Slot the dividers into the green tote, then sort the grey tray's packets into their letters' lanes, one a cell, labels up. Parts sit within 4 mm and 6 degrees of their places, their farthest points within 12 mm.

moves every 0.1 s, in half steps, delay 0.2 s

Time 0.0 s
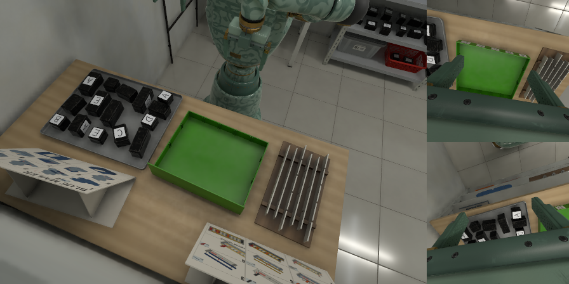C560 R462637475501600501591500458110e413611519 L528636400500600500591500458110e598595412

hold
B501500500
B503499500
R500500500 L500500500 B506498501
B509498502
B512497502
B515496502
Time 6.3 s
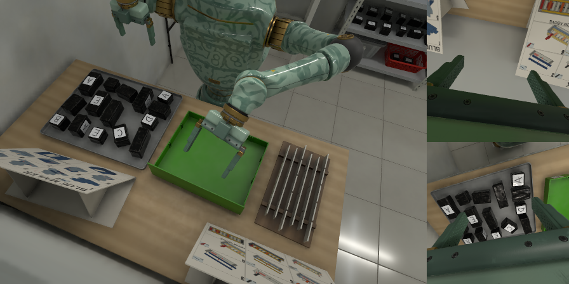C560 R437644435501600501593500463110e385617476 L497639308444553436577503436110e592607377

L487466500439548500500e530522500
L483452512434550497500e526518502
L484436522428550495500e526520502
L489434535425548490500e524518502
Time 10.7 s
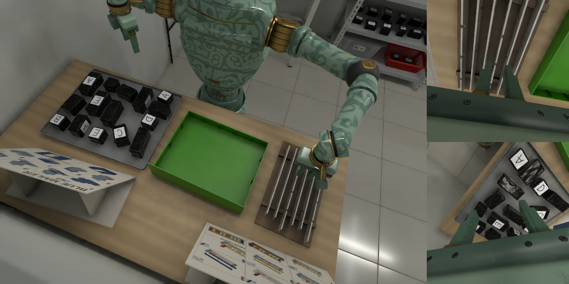C560 R427652432501600501536501407070e382624480 L582692323501600500409501542020e620633384

R468528494501582502500 L499528503
R468528494500584500500 L501512502
R468528492498584501500
R466528495498584501500
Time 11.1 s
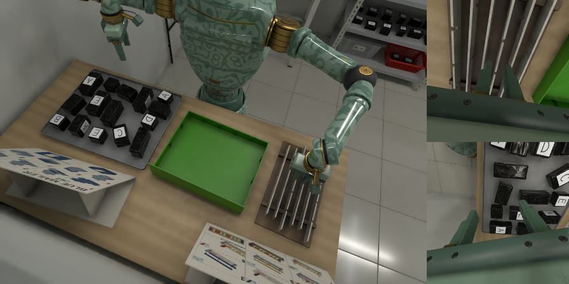C560 R421659431501600501476501403070e381629484 L582698323501600500409500542020e620636384

R466528495498584501500 L500498500
R466530493500584500500
R468530492500582500500
R468528494498582501500
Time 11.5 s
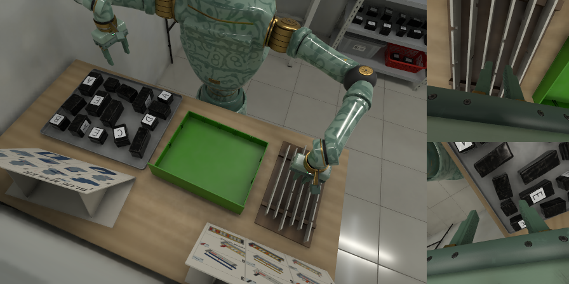C560 R413665429501600501424501434070e380634487 L582698323500600500409500542020e620636384

R468528494498584501500
R468528494500584500500
R468528492500582500500
R470526493498578501500
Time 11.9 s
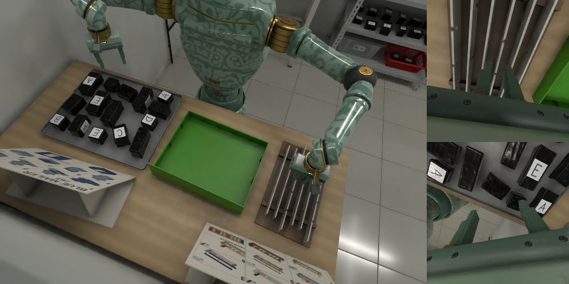C560 R407671428501600501401501490070e380638490 L582698323500600500409500542020e620636384

R473524494498570501500
R480518496500552500500
R489510498500532500500
R496504499
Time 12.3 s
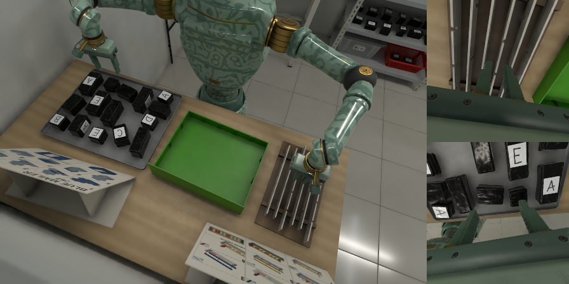C560 R401676427501600500406500534070e380641492 L582698323500600500409500542020e620636384

hold
R501498502500500500500
hold
L500502500
L498512501
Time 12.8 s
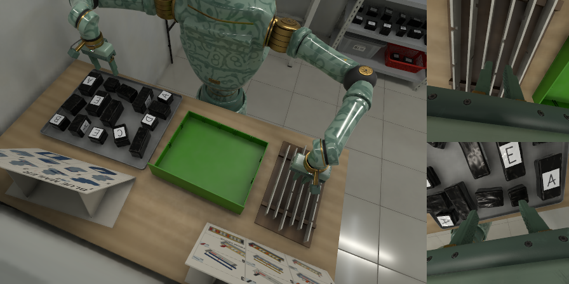C560 R401676427500600500407500537070e380641492 L582698323500600500409500542020e620636384

L496526501
L499544503
L499556503
L501550502
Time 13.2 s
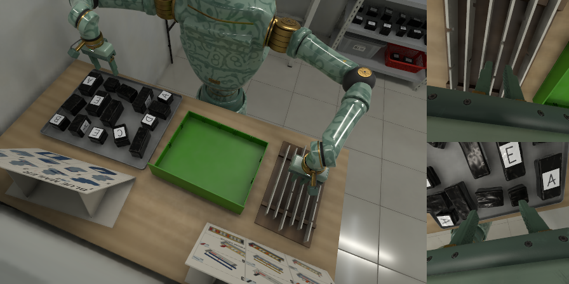C560 R401676427500600500407500537070e380641492 L581703323501600500409500542020e620638383

L500534500500500500480
L500516500
L501502502
hold
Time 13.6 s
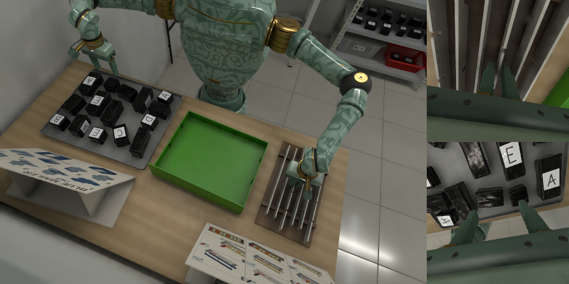C560 R401676427500600500407500537070e380641492 L581711323501600500409500542003e619641382

R500500500 L501498502
L501486502
L500470500
L500442500
L493422504500504500500
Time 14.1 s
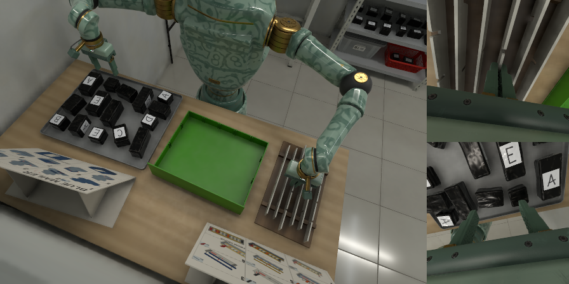C560 R401676426500600500407500537070e380641492 L581709323501600500409500542003e620640383

L464436525500524500500
L433462544499544498500
L416484556501556497500
L409494561501560497500
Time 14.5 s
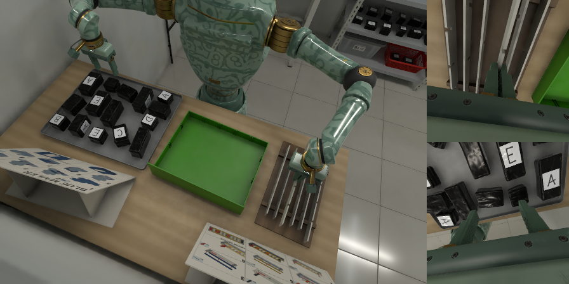C560 R401676427500600500407500537070e380641492 L577697326501600500414501552003e620636384

L407498563502562499500
L407498563502562499500e467486477
L407498563502562499500e460480476
L407498563501562497500e452486472
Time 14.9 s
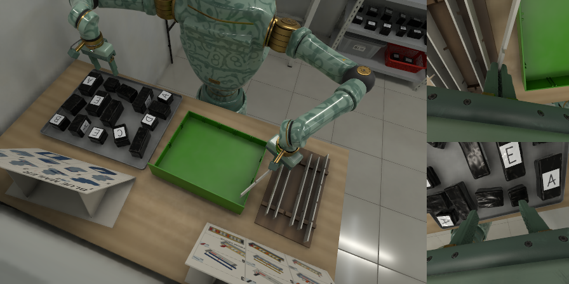C560 R401676426500600500407500537070e380641492 L558695339503600499444502583003e615633380

L407498563501562497500e445488470
L407500563504562499500
L407498561504562499500
L409498561503562497500
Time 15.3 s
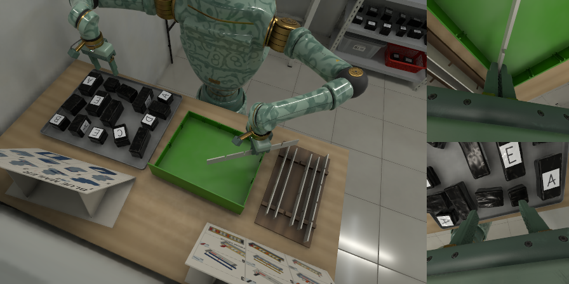C560 R401676426500600500407500537070e380641492 L536695353505600498492502600003e603630374

L416502558501558497500
L424506551504550499500
L447512537502534499500
L471514520502520499500
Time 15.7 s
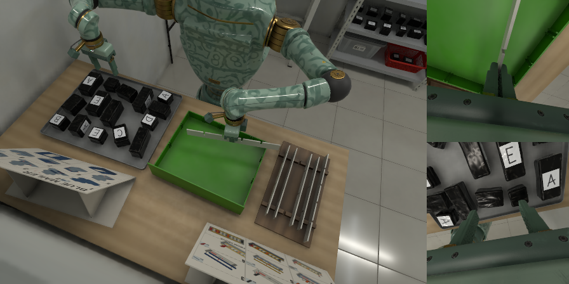C560 R401676426500600500407500537070e380641492 L518696366506600497534500594003e586628368

L490510508
L499504503501502502500
hold
hold
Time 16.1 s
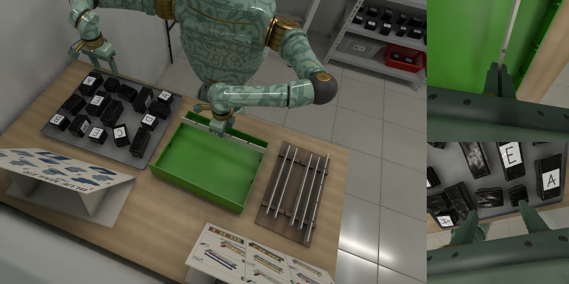C560 R401676426500600500407500537070e380641492 L514698368506600498542499591003e582629367

L500504500500498500500
L499510498
L500514500
L500514500
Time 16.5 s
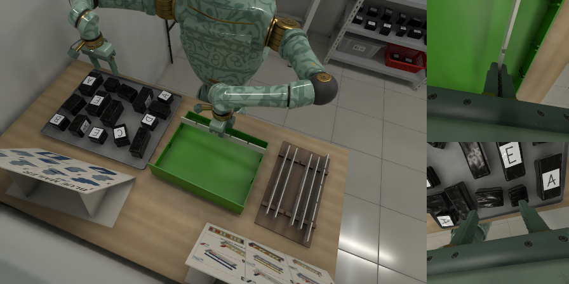C560 R401676426501600500407500537070e380641492 L514699368506600498542500591003e582630367

L500512500
L501510502
L499510503
L499512503
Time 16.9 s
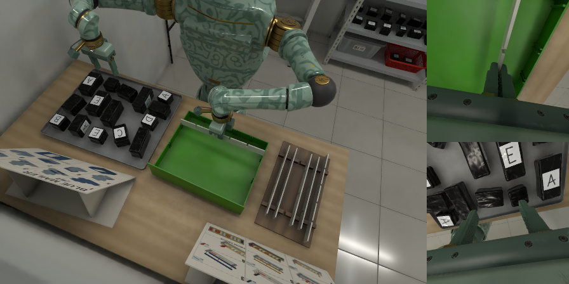C560 R401676426500600500407500537070e380641492 L514702368505600498542500591003e582632367

L499512503500500500500
L501512502501500502500
L501514502501500502500
L501516502503500501500
